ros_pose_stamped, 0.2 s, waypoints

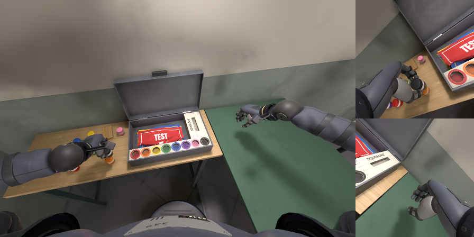R 511 -318 148, 0 0 -100, 93 36 0, 20, tips 15 29 124, 21 65 125, 4 64 125, -13 65 121, -28 66 109. L 366 315 138, 0 1 -100, -96 -29 0, 27, tips 15 -25 124, 23 -68 125, 6 -66 125, -10 -43 56, -22 -42 51. Base. Head 0 52. Camera 125 0 675, 62 0 -79, 0 -100 0
right_pose: {position: {x: 0.5114, y: -0.3182, z: 0.1480}, orientation: {x: 0.566, y: 0.824, z: 0.000, w: 0.001}}
right_gripper: {position: 0.0202}
right_thumb: {thumb_x: 0.0153, thumb_y: 0.0292, thumb_z: 0.1242}
right_index: {index_x: 0.0211, index_y: 0.0646, index_z: 0.1251}
right_middle: {middle_x: 0.0042, middle_y: 0.0643, middle_z: 0.1252}
right_ring: {ring_x: -0.0126, ring_y: 0.0646, ring_z: 0.1215}
right_little: {little_x: -0.0278, little_y: 0.0663, little_z: 0.1089}
left_pose: {position: {x: 0.3655, y: 0.3145, z: 0.1385}, orientation: {x: -0.804, y: 0.594, z: 0.001, w: 0.003}}
left_gripper: {position: 0.0269}
left_thumb: {thumb_x: 0.0155, thumb_y: -0.0247, thumb_z: 0.1245}
left_index: {index_x: 0.0233, index_y: -0.0678, index_z: 0.1253}
left_middle: {middle_x: 0.0057, middle_y: -0.0655, middle_z: 0.1253}
left_ring: {ring_x: -0.0100, ring_y: -0.0432, ring_z: 0.0556}
left_little: {little_x: -0.0219, little_y: -0.0419, little_z: 0.0508}
base: {forward: 0.0000, left: 0.0000, turn_left: 0.000}
head: {pan: 0.000, tilt: 0.907}

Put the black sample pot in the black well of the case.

right_pose: {position: {x: 0.5116, y: -0.3183, z: 0.1477}, orientation: {x: 0.567, y: 0.824, z: -0.002, w: -0.001}}
right_gripper: {position: 0.0206}
right_thumb: {thumb_x: 0.0152, thumb_y: 0.0289, thumb_z: 0.1242}
right_index: {index_x: 0.0211, index_y: 0.0645, index_z: 0.1251}
right_middle: {middle_x: 0.0043, middle_y: 0.0648, middle_z: 0.1253}
right_ring: {ring_x: -0.0126, ring_y: 0.0644, ring_z: 0.1224}
right_little: {little_x: -0.0277, little_y: 0.0664, little_z: 0.1089}
left_pose: {position: {x: 0.3749, y: 0.2660, z: 0.1442}, orientation: {x: -0.803, y: 0.596, z: 0.000, w: 0.003}}
left_gripper: {position: 0.0121}
left_thumb: {thumb_x: 0.0165, thumb_y: -0.0360, thumb_z: 0.1221}
left_index: {index_x: 0.0225, index_y: -0.0615, index_z: 0.1239}
left_middle: {middle_x: 0.0065, middle_y: -0.0617, middle_z: 0.1234}
left_ring: {ring_x: -0.0099, ring_y: -0.0428, ring_z: 0.0558}
left_little: {little_x: -0.0215, little_y: -0.0418, little_z: 0.0510}
head: {pan: -0.003, tilt: 0.907}
